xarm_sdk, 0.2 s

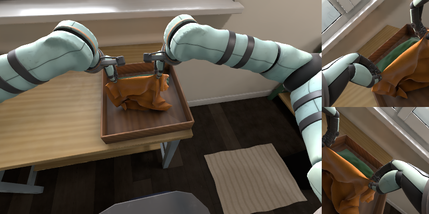R 556 -89 133, -9 16 -98, 100 -1 -10, 1, tips 13 35 103, 18 47 104, 4 49 104. L 556 58 132, -10 -16 -98, -100 1 10, 0, tips 13 -37 102, 18 -48 104, 4 -46 103. Base. Camera 200 -16 492, 53 -14 -84, -18 -98 5
right.set_servo_cartesian([556.5, -89.1, 133.4, -174.4, -8.9, 88.8])
right.set_gripper_position(6)
right.move_thumb(13.2, 34.8, 103.2)
right.move_index(18.0, 46.7, 104.4)
right.move_middle(3.8, 49.3, 104.3)
left.set_servo_cartesian([555.9, 58.0, 131.6, 174.4, -8.9, -89.6])
left.set_gripper_position(0)
left.move_thumb(13.3, -36.7, 101.9)
left.move_index(17.6, -47.6, 104.0)
left.move_middle(3.7, -46.2, 103.4)
base.move(0.0, 0.0, 0.0)

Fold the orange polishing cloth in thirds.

right.set_servo_cartesian([569.8, -89.4, 121.7, -174.1, -9.0, 88.8])
right.set_gripper_position(0)
right.move_thumb(13.0, 34.9, 103.0)
right.move_index(17.9, 46.7, 104.1)
right.move_middle(3.7, 49.9, 103.7)
left.set_servo_cartesian([568.1, 57.8, 119.9, 173.9, -8.8, -89.5])
left.move_thumb(13.6, -41.6, 100.0)
left.move_index(17.3, -43.0, 102.2)
left.move_middle(3.7, -45.9, 103.4)
base.move(0.0, -0.1, 0.0)
